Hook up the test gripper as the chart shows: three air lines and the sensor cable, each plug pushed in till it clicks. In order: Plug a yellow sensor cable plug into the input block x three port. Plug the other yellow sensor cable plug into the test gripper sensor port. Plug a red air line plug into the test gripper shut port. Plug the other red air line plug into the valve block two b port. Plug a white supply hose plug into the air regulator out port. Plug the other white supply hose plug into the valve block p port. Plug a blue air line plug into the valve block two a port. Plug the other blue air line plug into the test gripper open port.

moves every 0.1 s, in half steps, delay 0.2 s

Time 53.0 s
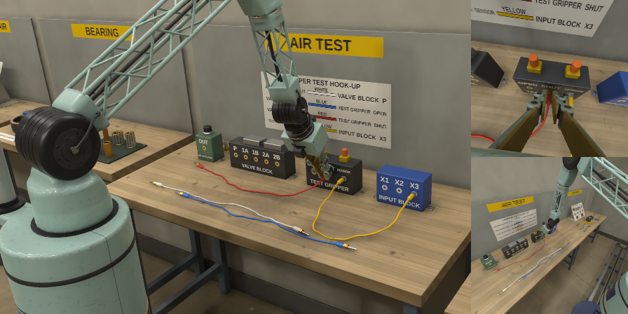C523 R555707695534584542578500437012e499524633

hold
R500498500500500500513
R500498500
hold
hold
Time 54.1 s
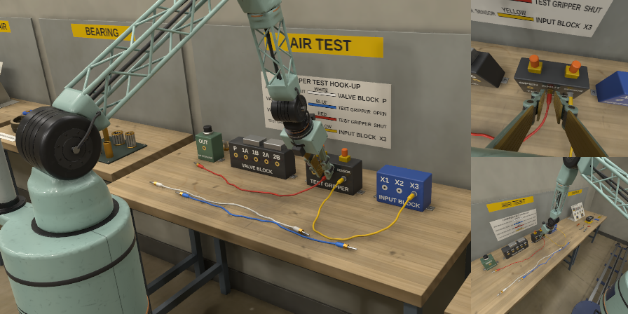C523 R553703693534584543578500437025e497520632

R415470541498484500500
R410488558500478500500
R414502570500474500500
R414506572502472500500
R412504570502470500500
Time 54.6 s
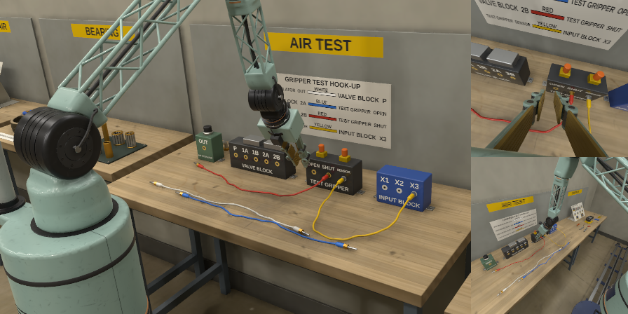C523 R534696702530583547585499448025e486513636

R412506570502468502500
R412504572504464501500
R414504570504464501500
R414506570504464501500
R414506570505462503500
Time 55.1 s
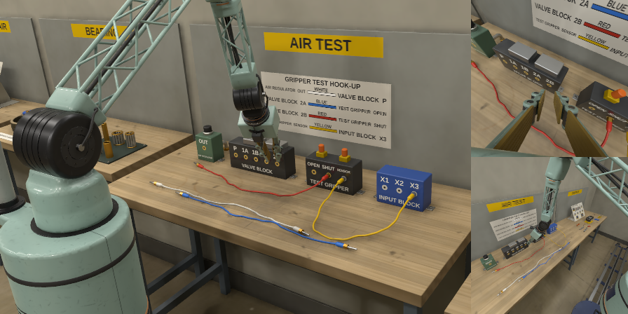C523 R508697723515583554597498476025e474515647

R414506570505462503500
R413506568505462503500
R410504570504462501500
R414504570504464501500
R414504570505464503500
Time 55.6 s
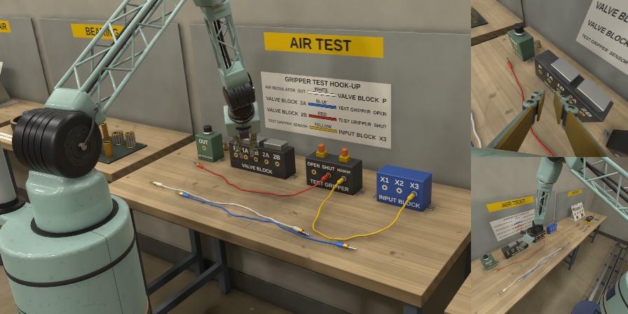C523 R487698740499582558600498506025e468518654

R414506570505466503500
R414508570503468504500
R414508570505470503500
R415516568505472503500
R417526565505474503500
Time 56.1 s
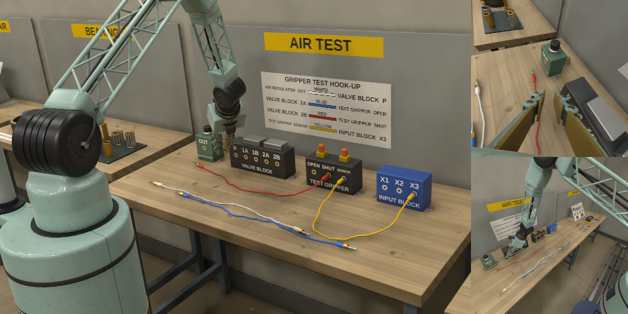C523 R462700760479581555593498537025e456526665

R430530559502480502500
R444532547502486502500
R461528534504492501500
R471524523504494501500
R486514512
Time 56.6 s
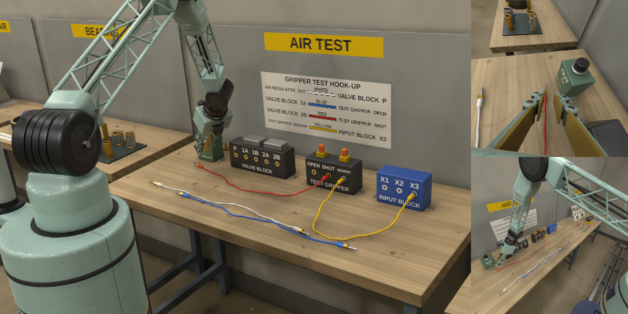C523 R446706773470580552586499552025e449536673

hold
hold
hold
R500518498500496502500
R499536496501490504500
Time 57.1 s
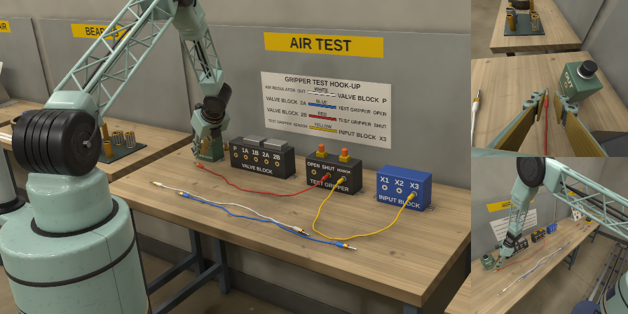C523 R443709775469579552585498553025e448540676

R500548498503490504500
R500544498503494504500
R500534498
R500522500
R498508500
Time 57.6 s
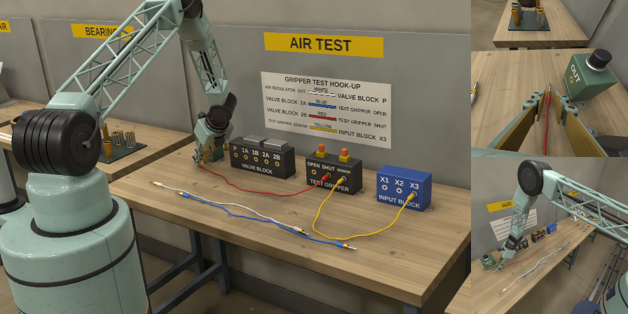C523 R443718775464578550581500558025e451549678

hold
R500500500
hold
R500500500500500500475
hold
hold
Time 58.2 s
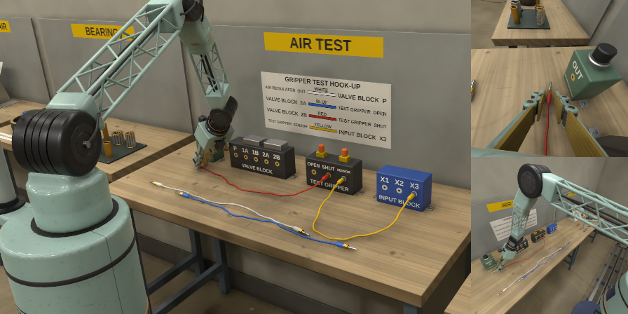C523 R443721775464578551581500558025e452551678

hold
hold
hold
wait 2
R501478492
R505454481500504500500
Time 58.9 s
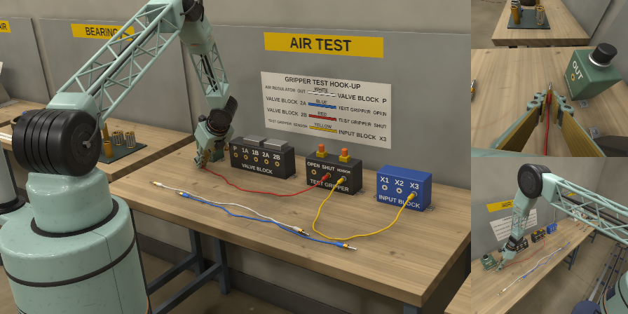C523 R443720775463578551581500558012e452551678

R513428466498514500500
R522418456498524500500
R534428444496532501500
R547448438496536501500
R556474441496536501500
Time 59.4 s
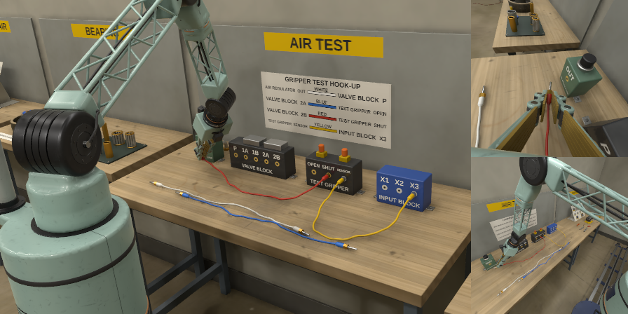C523 R446707769469577555587499549012e451536673

R558490443496536501500
R559500447498538498500
R557506449498538498500
R557506449496540499500
R559506448496540499500
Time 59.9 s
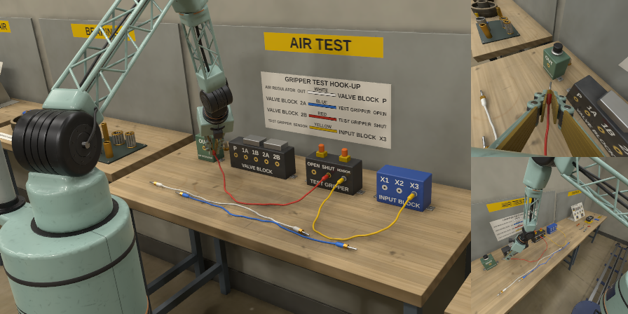C523 R460699753488578562598501517012e453522664

R559508448495540497500
R559508448495540497500
R559508448495540497500
R561506446498540498500
R562506444498540498500
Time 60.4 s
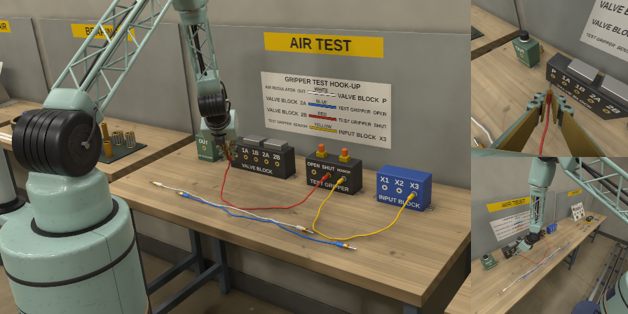C523 R475701739509579561598502483012e455519662

R566506443495540497500
R572510442495540497500
R577514446495538497500
R573518464498530498500
R561522487498522498500
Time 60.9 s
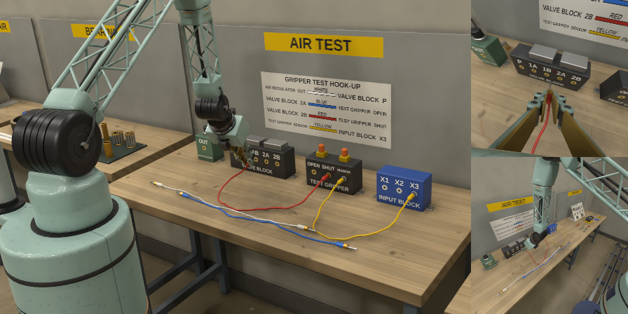C523 R492702724529580553587502450012e458519660

R541522504
R522518513
R510508511
hold
hold
